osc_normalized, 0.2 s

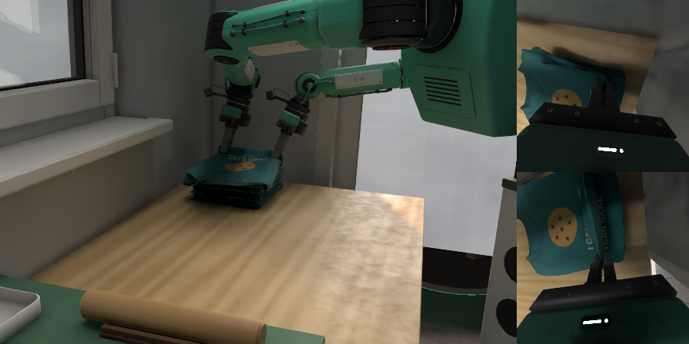R 643 141 866, 8 38 -92, 71 -67 -21, 5. L 744 253 867, -4 28 -96, 71 -67 -22, 7. Base. Camera -681 875 1219, 86 -44 -26, -45 -89 4

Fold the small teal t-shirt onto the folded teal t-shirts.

[0.025, -0.028, -0.035, 0.000, 0.000, 0.000, 1.00, 0.024, -0.028, -0.034, 0.000, 0.000, 0.000, 0.89, 0.000, 0.000, 0.000]
